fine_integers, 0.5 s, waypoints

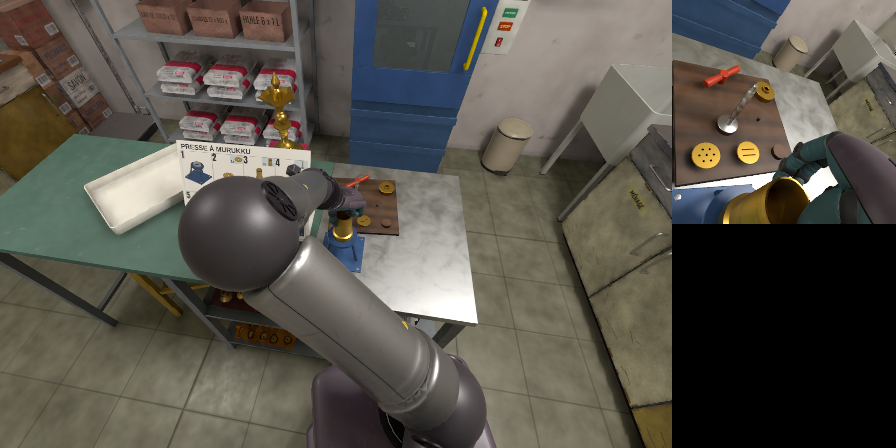R 530 71 178, 0 0 -100, 63 -77 0, 43, tips 16 16 124, 24 75 125, 6 75 125, -10 41 57, -21 41 52. Base. Head -6 52. Camera 17 148 810, 61 -7 -79, -10 -99 0
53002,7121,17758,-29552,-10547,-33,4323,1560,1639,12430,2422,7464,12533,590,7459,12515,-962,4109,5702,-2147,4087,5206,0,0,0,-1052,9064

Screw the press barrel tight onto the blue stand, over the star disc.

52790,7250,17696,-30403,7975,-9,2824,1706,3374,12118,2284,6431,12341,591,6588,12308,-1009,4349,5565,-2138,4156,5064,-15,-11,1,-1042,9064
